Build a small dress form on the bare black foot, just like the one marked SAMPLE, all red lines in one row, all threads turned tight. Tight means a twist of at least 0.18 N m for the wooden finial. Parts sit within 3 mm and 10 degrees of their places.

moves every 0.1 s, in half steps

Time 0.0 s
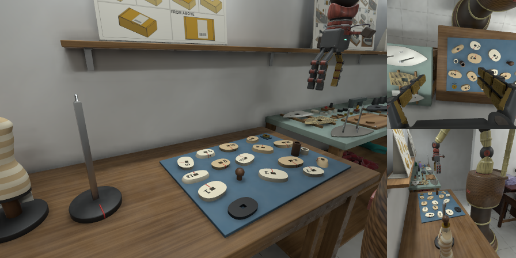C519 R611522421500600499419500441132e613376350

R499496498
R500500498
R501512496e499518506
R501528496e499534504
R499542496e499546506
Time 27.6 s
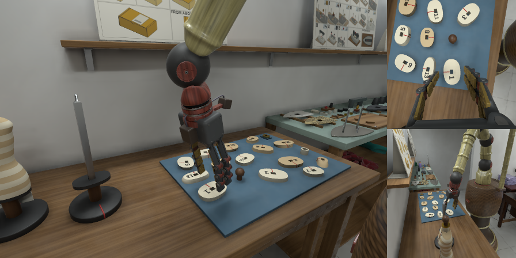C519 R512568359521596519566501425070e554416321

R502496499498500500500
hold
R502496500500500500500
R502498500
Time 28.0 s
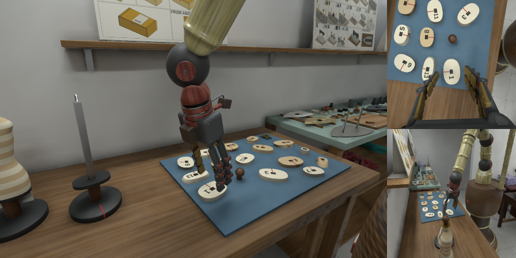C519 R512568359521596519566500425070e554416321

R504510499
R506524499
R504530499
R502530500500500500481
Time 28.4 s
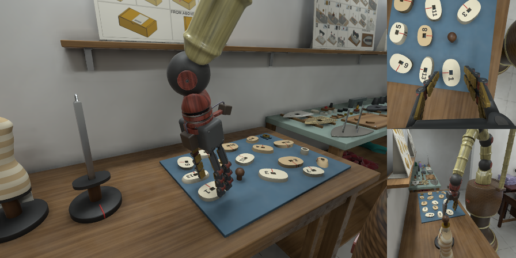C519 R513573359521596519566500425070e552419322

R504524499
R504516499
hold
hold
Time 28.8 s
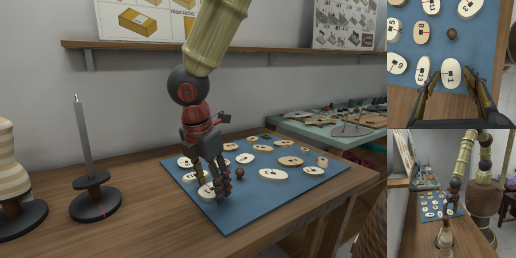C519 R513577359522596519566500425063e550422323

hold
hold
R502498500
hold
R500498500
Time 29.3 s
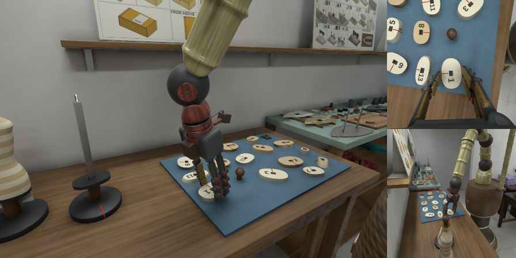C519 R513577359522596519566500425055e550422323

R500500500
hold
hold
R500476500500502500500
R494450499500510500500
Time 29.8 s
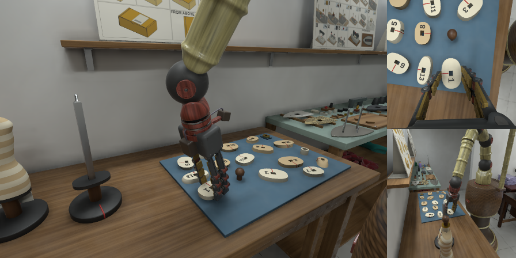C519 R512574359522596519565500424055e550421323

R477426495500534500500
R463420493500556500500
R448420492498570500500
R447424492498574500500
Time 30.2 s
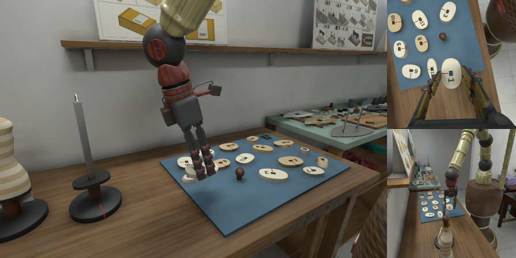C519 R503558358527596508528500404055e552416322

R444426493498576500500
R447428492500576500500
R447428492500576500500
R447428492498576501500
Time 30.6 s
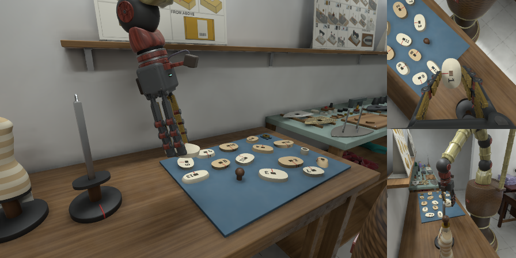C519 R491543356528596493472501404055e550415324

R447430492498574501500
R447430492498574501500
R445432491500576500500
R447432492500576500500
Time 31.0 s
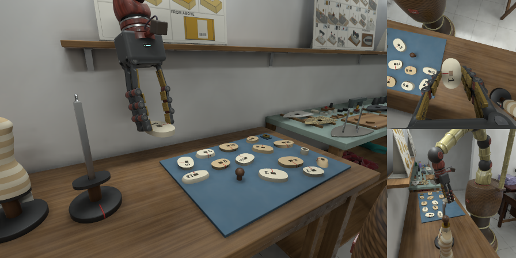C519 R478529355519596479425501434055e550414327

R447434492498574501500
R446434494498574501500
R446436494498574501500
R442436493500574502500
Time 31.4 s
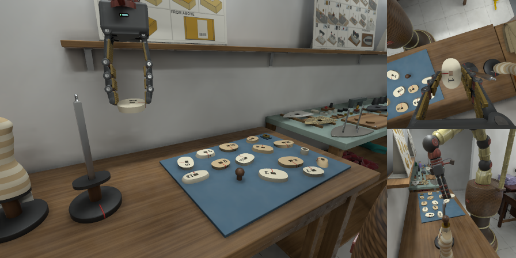C519 R466516354505596472401500483055e551412328

R443438491500574500500
R443442491500574500500
R442454493500574502500
R442464495500574502500
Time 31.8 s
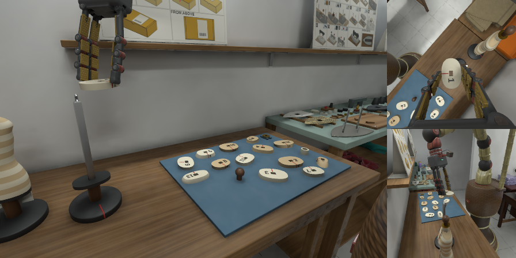C519 R454506352492596473405501532055e551410326

R442482495500574502500
R446500496500568502500
R460512495500550502500
R476516496500530502500
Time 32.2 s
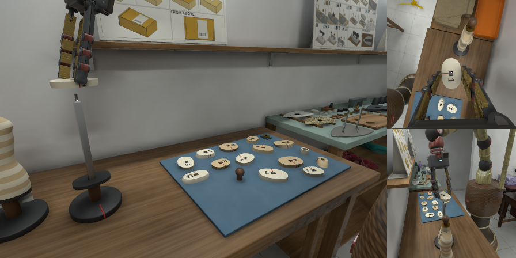C519 R441506351480596480432501574055e549411324

R492510500501514502500
hold
hold
R504496499500500500500
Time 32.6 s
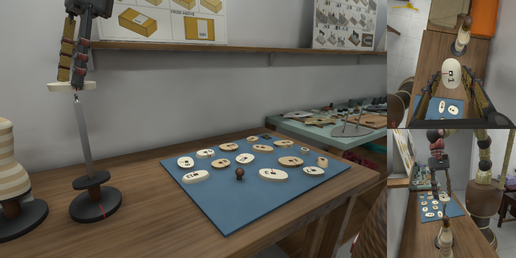C519 R441507352478596482435500576055e549411323

R502498499
R504504499
R509510498
R509516498
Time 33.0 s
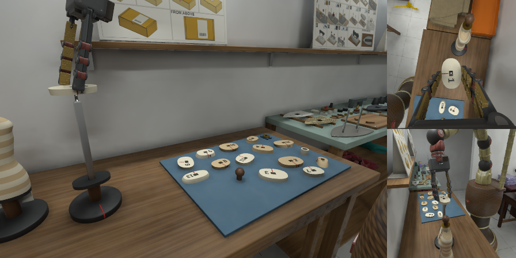C519 R441510351479596481435500576055e549411323

R504516499
R502516500
R502518500
R504524499
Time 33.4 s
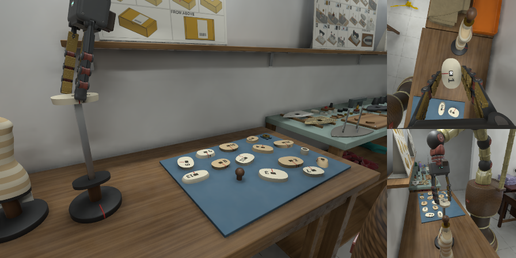C519 R441514351479596482435500576055e548412324

R504534499
R504552499
R502570499
R502580499
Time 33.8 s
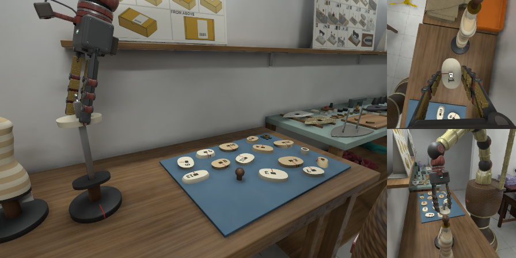C519 R441527351479596481435500576055e545416325

R502582500
R502582500498500500500
R502582500
R502580500497502497500
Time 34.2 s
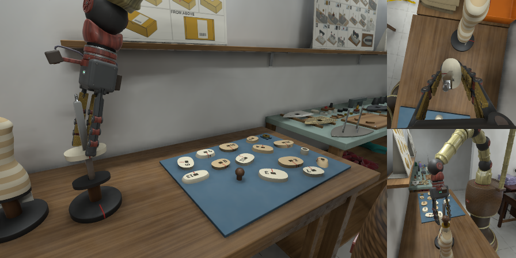C519 R441546351480596480435502576055e539424328

R502572500497502497500
R502558500
R502542499500500500513
R502524499
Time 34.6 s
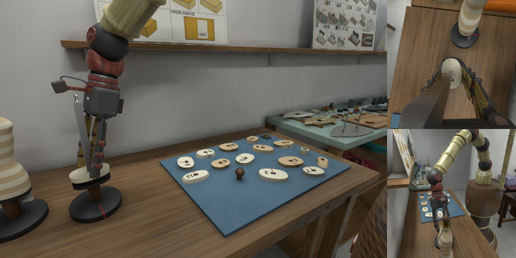C519 R441559351482596478435505576055e534432330

R502514499
R502504500
R502498500500500502500
hold
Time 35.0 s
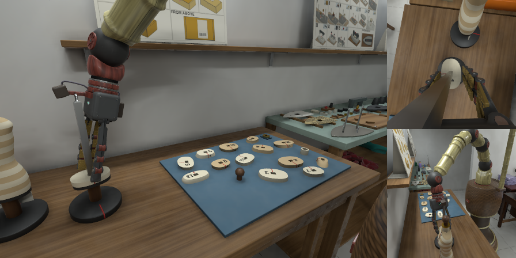C519 R441560352481596478435504576066e534433331

R504496499
hold
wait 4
R504494499
hold
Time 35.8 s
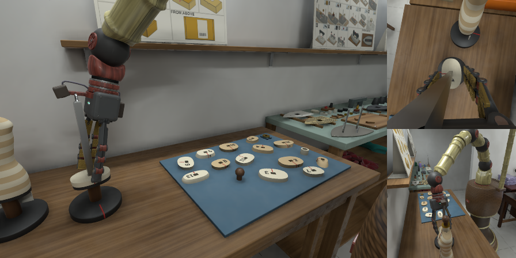C519 R441560351481596478435504576068e534433331

hold
hold
R502474499
R505448497
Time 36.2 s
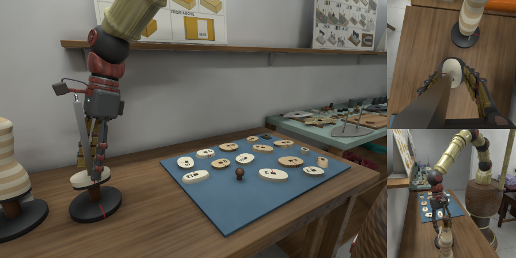C519 R441557351481596478435504576068e534432330

R504412499
R504388499
R502372499
R502370499
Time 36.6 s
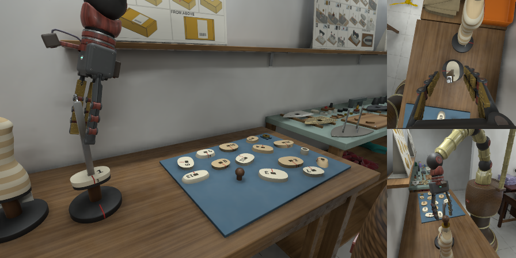C519 R441534351480596479436504576068e541421327

R502374499
R504382499
R510404502
R519430506498500500504
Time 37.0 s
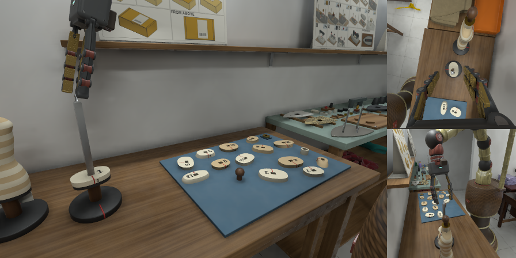C519 R442511351481596479436504576068e547413325

R544466514498504500500
R574496526500506500500
R599520533500508500500
R612530540502508500500
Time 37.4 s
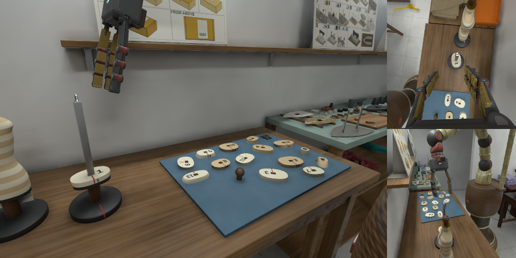C519 R459512357479596479440504580072e558406324

R618538542502508500500
R616540539500510498500
R614544539500510498500
R614546541500508498500
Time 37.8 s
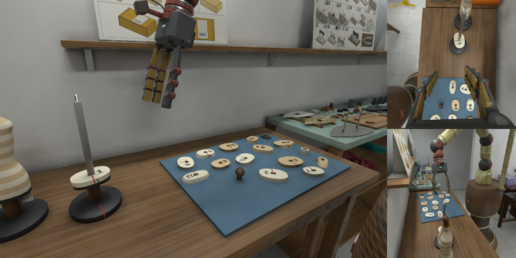C519 R483522366477595481445503584072e571401325

R616544541502508499500
R616544541502510499500
R616544539502510499500
R614546541500510498500
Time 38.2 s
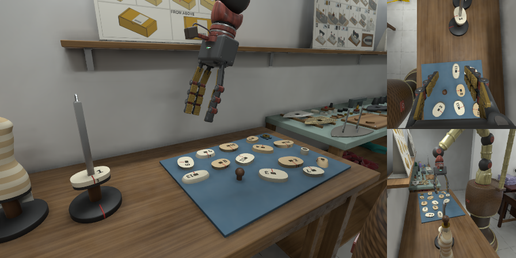C519 R508532374475596484451502587072e582399326

R614546541502508499500
R614546541502508499500
R614546541502510499500
R616546541502510499500
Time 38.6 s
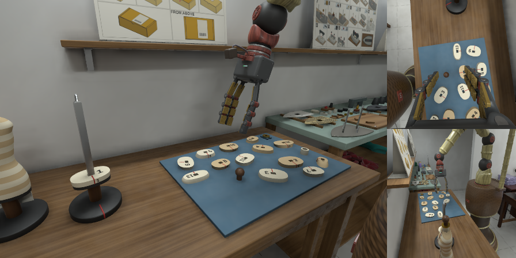C519 R532542383474595486458502591072e590400330

R616548541500508498500
R613548543502508499500
R613548543503510497500
R616548541503510497495
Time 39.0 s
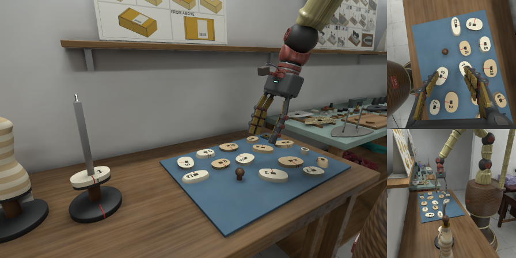C519 R557553392473596488464501593072e597404337

R614548539503508497500
R610548540502508499500
R596544537502508499500
R581540529501508496500
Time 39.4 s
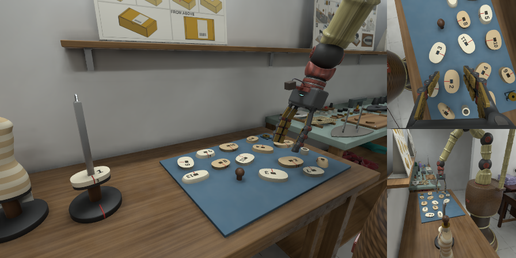C519 R579564399472595490469501595067e606409347

R555532519
R532524512502502499500
R513512505
hold
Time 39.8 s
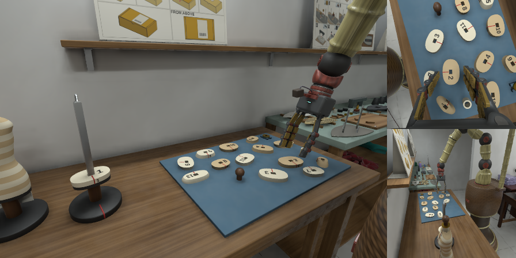C519 R585568401472596491471500596067e609413352

hold
hold
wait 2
R499498498
R497498497
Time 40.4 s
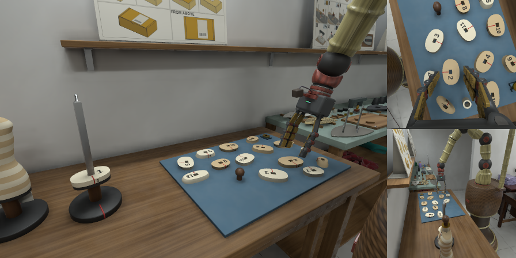C519 R585568401472596492471500596067e609413352

hold
hold
hold
R500512498
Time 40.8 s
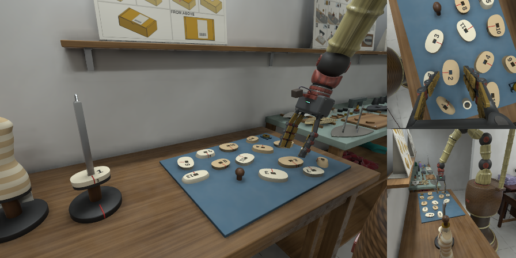C519 R585569401472596492471500596067e609413352

R499526498
R499532498
R500528500500502500484
R501522496
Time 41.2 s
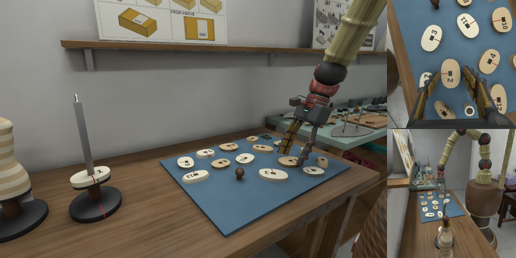C519 R585576401472596491472501596067e608417356

R501514496502500499500
R500506498
hold
hold
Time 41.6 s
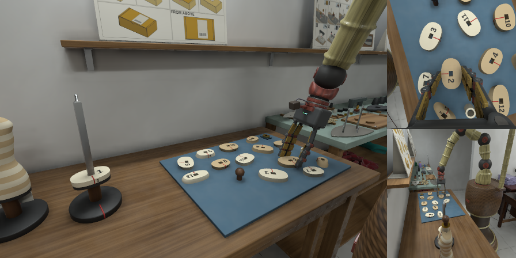C519 R585577401473596492471500596056e608419357

hold
R497476495
R489456493
R465442484500496500500
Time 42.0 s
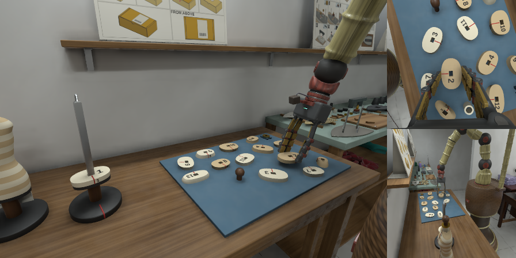C519 R583572401473596492471500596056e608415354

R435438472498494500500
R413436469498494500500
R401438465500492502500
R398438464499492504500
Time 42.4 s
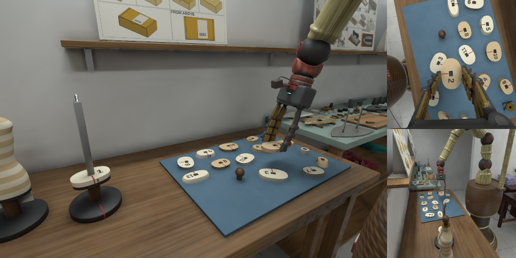C519 R564559394474596491466500594056e600407344

R398438462499492504500
R398440462498492501500
R398440464498492501500
R398442464499492504500
